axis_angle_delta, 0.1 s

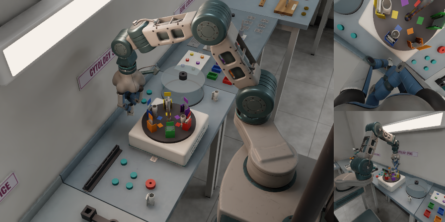R 582 -67 155, 2 -1 -100, 7 100 0, 14, tips 0 -16 157, -23 0 96, 0 16 157, 16 0 128. Base. Camera 25 736 1055, 33 -64 -69, -89 -45 -1

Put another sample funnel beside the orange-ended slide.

position: -3.8 0.1 5.9; rotation: 0.02 0.05 1.00 14.0; gripper: 0.0; thumb: 0.0 0.6 -0.3; index: -0.1 0.0 0.1; middle: 0.0 -1.0 -0.5; ring: 0.3 0.0 -0.3
base: 0.0 0.0 0.0
